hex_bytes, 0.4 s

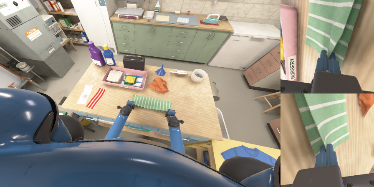R 271 827 322, 16 70 70, 16 -72 68, 2. L -80 829 408, 16 70 70, -16 72 -68, 5. Base. Camera 851, 0 85 53, 100 0 0

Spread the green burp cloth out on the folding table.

800800800800800800FF4800800800800800800FFF800800800
